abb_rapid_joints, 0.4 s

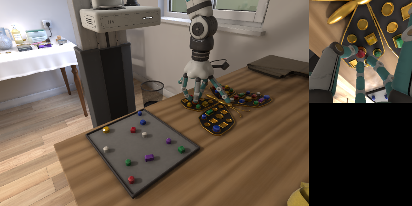R joints -13 46 112 0 22 97, 517 109 35, 0 0 -100, 11 -99 0, 27, tips 0 -21 147, 112 -36 130, 13 17 147, -13 17 147, -112 -36 130. Torso joints 744. Camera 931 -385 385, -70 50 -52, 59 81 -2
MoveAbsJ [-13.4,46.2,112.0,-0.1,21.8,97.4], vmax, fine, tool0;
g_MoveTo 26.7;
Set_thumb [0.0,-21.5,146.9];
Set_index [111.9,-36.4,130.0];
Set_middle [12.5,17.5,147.2];
Set_ring [-12.6,16.9,147.3];
Set_little [-112.3,-36.5,129.5];
Set_torso [744.4];

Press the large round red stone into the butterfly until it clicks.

MoveAbsJ [-13.5,45.2,112.1,-0.1,22.7,97.5], vmax, fine, tool0;
g_MoveTo 6.9;
Set_thumb [0.0,-11.1,145.9];
Set_index [112.3,-36.4,129.6];
Set_middle [5.8,9.0,146.2];
Set_ring [-5.9,8.4,146.3];
Set_little [-113.0,-36.4,128.8];
